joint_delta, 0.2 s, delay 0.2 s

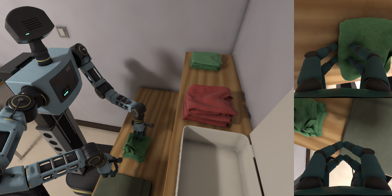R joints 65 80 -89 122 -105 58 -58, 398 -282 120, 15 19 -97, 20 -97 -16, 0, tips 19 -5 130, 19 8 130, -19 7 130, -19 -6 130. L joints 26 -11 -28 68 10 -92 113, 475 -6 18, -1 -12 -99, -12 -99 12, 26, tips 18 21 131, 19 -21 131, -19 -20 131, -19 21 131. Torso joints 757. Base. Camera 661 -608 921, -15 72 -67, 99 16 -5

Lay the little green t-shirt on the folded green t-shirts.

R500499500499500501500500t500502499i500497498m500496499r500503499 L513511472489526507521487t500494500i500508500m500507500r500492500 B500500500
